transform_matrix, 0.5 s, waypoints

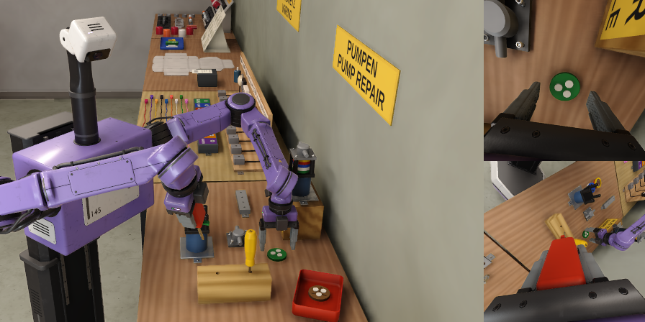R 469 -86 345, -20 52 -83, -28 78 56, 46. L 467 317 41, 0 0 -100, 76 65 0, 81. Base. Camera 1093 -871 938, -49 76 -43, 83 55 4
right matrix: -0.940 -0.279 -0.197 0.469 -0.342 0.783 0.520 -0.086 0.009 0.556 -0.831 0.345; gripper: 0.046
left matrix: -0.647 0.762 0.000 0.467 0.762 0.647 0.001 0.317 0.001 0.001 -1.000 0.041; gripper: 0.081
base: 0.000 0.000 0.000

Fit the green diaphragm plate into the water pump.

right matrix: -0.940 -0.283 -0.192 0.469 -0.342 0.783 0.520 -0.087 0.003 0.554 -0.832 0.346; gripper: 0.036
left matrix: -0.647 0.763 0.000 0.468 0.763 0.647 0.002 0.318 0.001 0.001 -1.000 0.021; gripper: 0.070
